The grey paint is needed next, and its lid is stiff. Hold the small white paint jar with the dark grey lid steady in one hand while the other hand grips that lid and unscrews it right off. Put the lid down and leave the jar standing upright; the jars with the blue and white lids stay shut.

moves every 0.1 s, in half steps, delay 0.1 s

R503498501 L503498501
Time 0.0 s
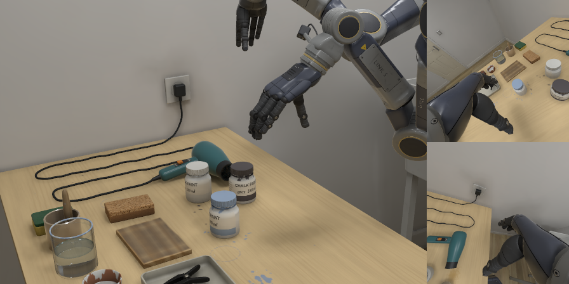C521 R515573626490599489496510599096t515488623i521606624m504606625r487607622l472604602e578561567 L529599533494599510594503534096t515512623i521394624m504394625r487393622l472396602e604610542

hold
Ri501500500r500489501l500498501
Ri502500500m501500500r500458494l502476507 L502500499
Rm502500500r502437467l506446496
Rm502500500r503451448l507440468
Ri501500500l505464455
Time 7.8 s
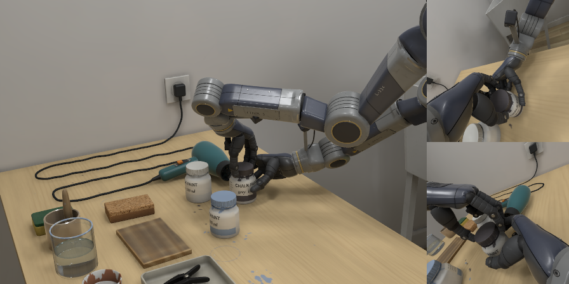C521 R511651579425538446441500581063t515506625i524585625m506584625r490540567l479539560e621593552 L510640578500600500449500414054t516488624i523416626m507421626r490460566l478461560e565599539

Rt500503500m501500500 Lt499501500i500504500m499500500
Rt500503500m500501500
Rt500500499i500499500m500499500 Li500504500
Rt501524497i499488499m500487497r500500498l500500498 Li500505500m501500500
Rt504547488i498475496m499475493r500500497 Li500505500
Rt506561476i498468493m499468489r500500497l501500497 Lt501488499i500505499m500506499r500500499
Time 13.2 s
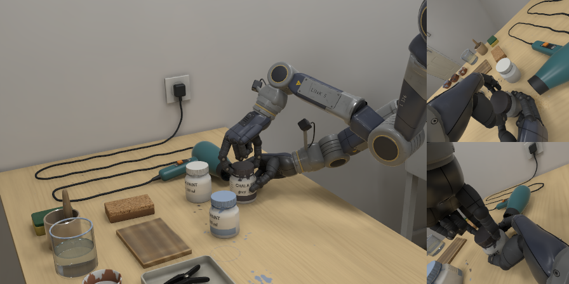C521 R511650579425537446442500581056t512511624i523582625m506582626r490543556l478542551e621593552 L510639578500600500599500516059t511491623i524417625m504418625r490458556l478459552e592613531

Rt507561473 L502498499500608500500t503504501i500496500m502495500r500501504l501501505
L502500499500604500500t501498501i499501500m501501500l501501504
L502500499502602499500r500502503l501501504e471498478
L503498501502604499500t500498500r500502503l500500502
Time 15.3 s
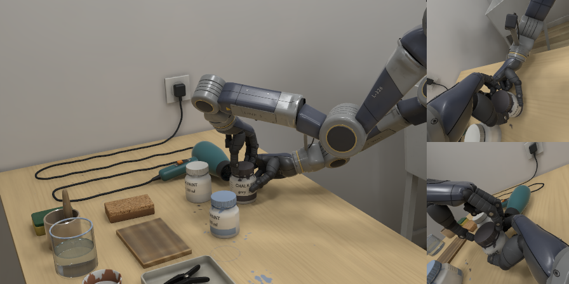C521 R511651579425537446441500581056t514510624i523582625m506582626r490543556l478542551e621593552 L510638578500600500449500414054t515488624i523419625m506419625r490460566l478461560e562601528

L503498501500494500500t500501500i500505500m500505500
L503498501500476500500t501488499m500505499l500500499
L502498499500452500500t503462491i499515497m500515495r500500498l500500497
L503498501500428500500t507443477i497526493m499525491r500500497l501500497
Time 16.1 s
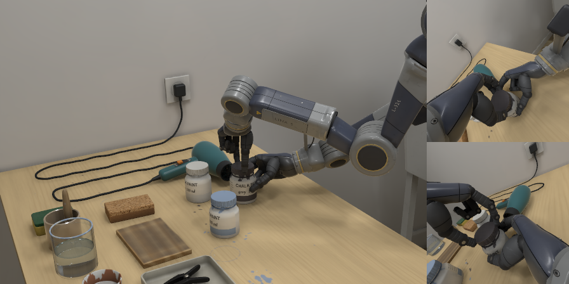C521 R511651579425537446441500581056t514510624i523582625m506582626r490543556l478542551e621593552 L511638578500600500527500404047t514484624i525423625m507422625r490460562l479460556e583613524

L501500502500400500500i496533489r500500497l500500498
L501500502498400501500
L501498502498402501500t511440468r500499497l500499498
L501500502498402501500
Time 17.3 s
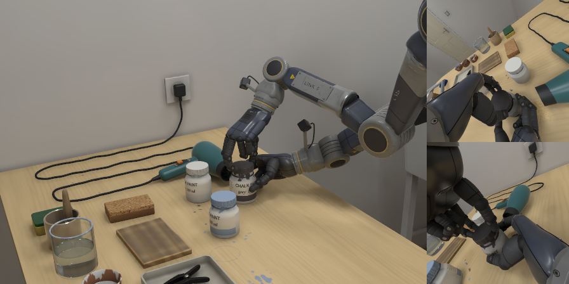C521 R511651579425538446441500581056t515510624i525581625m510581625r490543556l478542551e621593552 L510637578499600500575500566046t516485624i524423625m504423625r490457556l478458551e585606543

L503480501500486500500
L502486499500494500500
hold
hold
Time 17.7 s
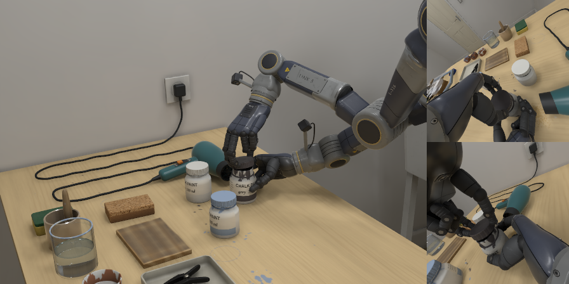C521 R511651579425538446441500581056t515510624i525581625m510581625r490543556l478542551e621593552 L510634578499600500568500573046t517484624i525423625m504424625r490457556l478458551e584604546

hold
Rt509563473 L514490481500510500500
L527480461500522500500t505440469i496534489m501530488
L543482441500538500500
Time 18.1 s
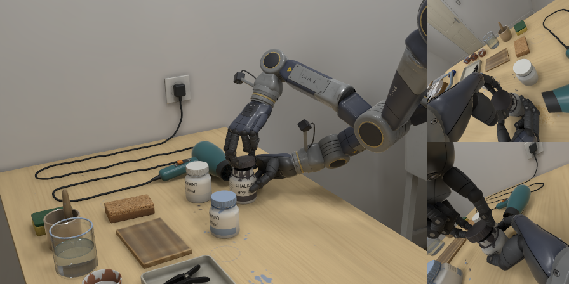C521 R511651579425538446441500581056t515510624i525581625m510581625r490543556l478542551e621593552 L513632574500600500574500567046t517484624i525423625m503424625r490457556l478458551e587608541

L552486426500552500500
L555494419499558498500
L552502418500558500500
L551518424500558500500
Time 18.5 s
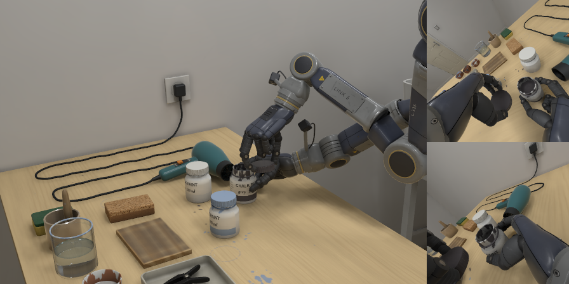C521 R511651579425538446441500581056t516510624i525581625m510581625r490543556l478542551e621593552 L524631557500600500595500532046t515484624i527424625m503424625r490457556l478458551e599617518

L546536432500558500500
L533560452500558500500
L521578474500554500500
L510578489500540500500
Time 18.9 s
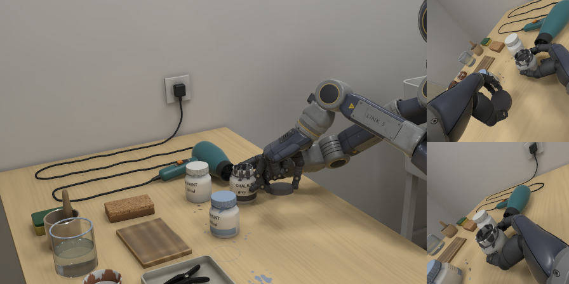C521 R511651578425538446441500581056t516510624i525581625m510581625r490543556l478542551e621593552 L531643546500600500599500488046t515484624i527424625m503424625r490457556l478458551e614617495

L503568498501524502500
L503552501
Rt509563472 L503538501500502500500i493534488m502531487
L503524501
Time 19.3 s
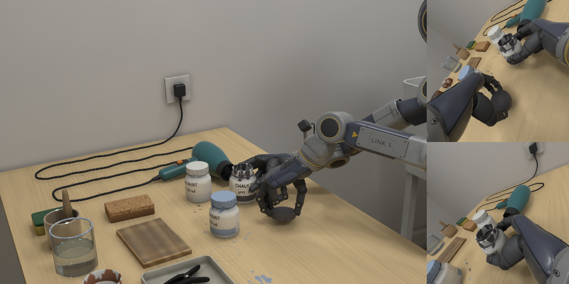C521 R511651579425538446441500581056t517510624i525581625m510581625r490543556l478542551e621593552 L531655546500600500597500477046t515484624i525423625m503424625r490457556l478458551e617615490

L503516501
hold
Li499534489
hold
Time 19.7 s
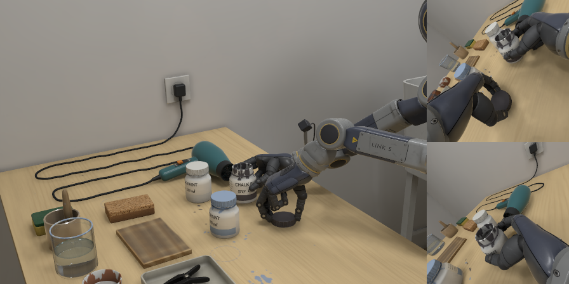C521 R511651579425538446441500581056t519509624i525581625m510580625r490543556l478542551e621593552 L531657546500600501597500477046t515484624i521423625m502424625r490457556l478458551e618615490

hold
Rt502536493i498484498m497482495 L503500501t502465491i500518497m503517495
Rt499500500i500499500m500499500 L503498501t501500500i500501500m500501500
Rt500499500i500501500m501501500 L503498501t500502500i499499500m500499500
Rt501498499i500503500m502503500 L503498501t500502500i498497500m499498500
Rt501498499i500504500m501504500 Lt500502500i499497500m500497500
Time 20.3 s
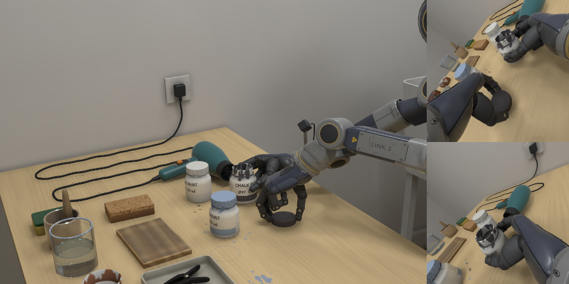C521 R511651579425538446441500581062t518506624i525583625m510583625r490543556l478542551e621593552 L531657546500600500597500478052t516488625i521420625m502421626r490457556l478458551e617615490

Rt500493499i500507500m499507500r500499502l500499501 Lt500508499i500492500m501492500r500501502l500501501
R503498501t498489500i500514500m498514500r500497503l501497503 Lt500513499i502485500m502484500r500504504l501502505
R505498504t497491501i499513500m497513500r500498506l500498505 L501494502i502487500m503487500r500501505l501501504
R520496513t498497501i499506500m498506500r500499504l500499503 L501476502t500505500i502494499m503495499r500501503l501502504
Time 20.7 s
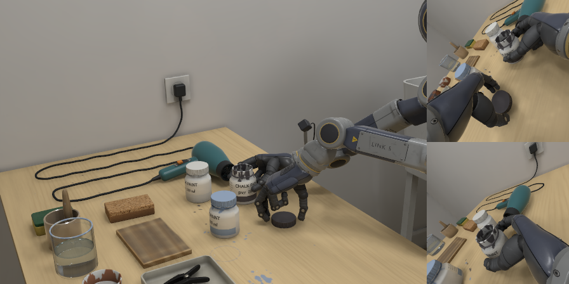C521 R511651579425537446441500581082t517497624i525595626m509594626r490541558l479539553e621593552 L531657546500600500597500478074t515498624i522408626m503409626r490459559l478460554e617615490

R539492527t498501501i499499500l500500502 L502456499499500503500t500500501i501502500r500499504l500501504e493500497
R553484537502500496500t499502500i500498500m499499500r500500502l501500502 L506442494505500511500i501503500m501501500l500501504
R561476542506500491500 L509438492509500521500r500500503
R556464538512500485500t500501500r500500502l500500502e519474471 L510440489512500526500t500499500r500500502
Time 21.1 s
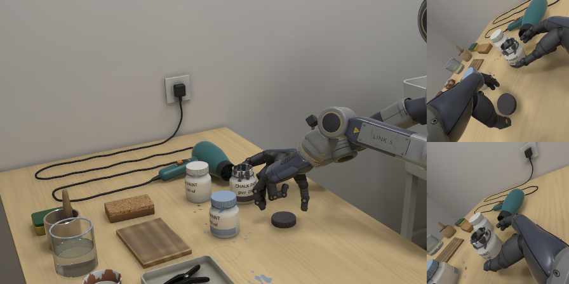C521 R520648585426540447442500581085t515496624i524596626m507597625r490540562l479539557e628593550 L532647545495600503597506478077t515500625i523408625m506407625r490459563l478461559e619614486

R547454531515500478500r500500502l500500502 L508444487514500529500
R536448526517500475500r500500502 L509446485515500531500r500501501
R530444521517500475500r500500502l500500501 L511448481514500529500r500501501
R523446516515500478500 L512458482512500526500r500501501
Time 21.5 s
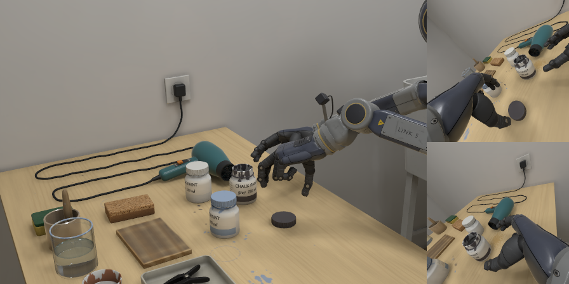C521 R529639592433558452442500581084t515497624i524596626m506597625r490540565l479539559e625579541 L532634542473595513593529480076t515499625i523408625m506407625r490459565l478461559e627607475

R515456512512500485500 L510470486509500521500
R507474507506498491500 L507482493505500511500
hold
R501500502500500500500
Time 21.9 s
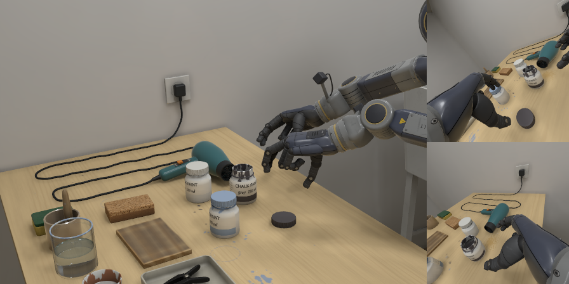C521 R532632594440567456441500581084t515497625i524596626m506597625r490540566l478539559e621571538 L534629539462591518589541482076t515499625i523408625m506407625r490460566l478461559e633603471

hold
hold
R503498501
hold
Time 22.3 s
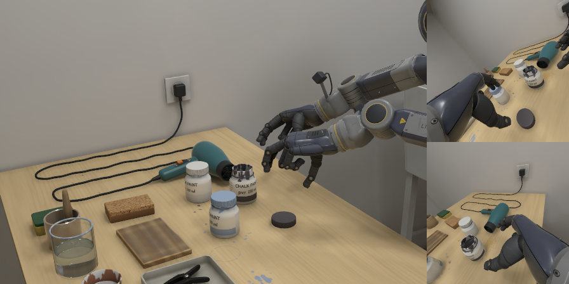C521 R532632594440567457442500581084t515497625i524596626m506597625r490540566l478539559e621571538 L533629540462591518589541482076t515499625i523408625m506407625r490460566l478461559e633603471

hold
hold
hold
hold
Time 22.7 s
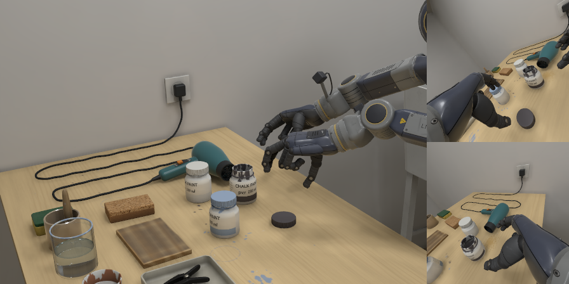C521 R532632594440567457442500581084t515497625i524596626m506597625r490540566l478539559e621571538 L533629540462591518589541482076t515499625i523408625m506407625r490460566l478461559e633603471

hold
hold
hold
hold
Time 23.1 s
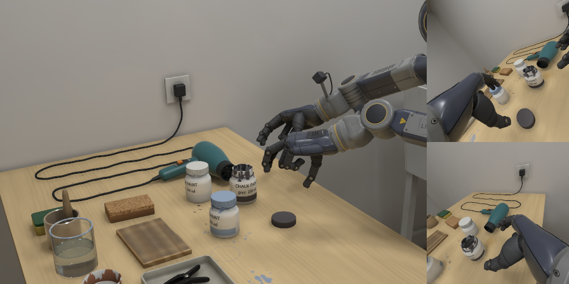C521 R532632594440567457442500581084t515497625i524596626m506597625r490540566l478539559e621571538 L533629540462591518589541482076t515499625i523408625m506407625r490460566l478461559e633603471

done
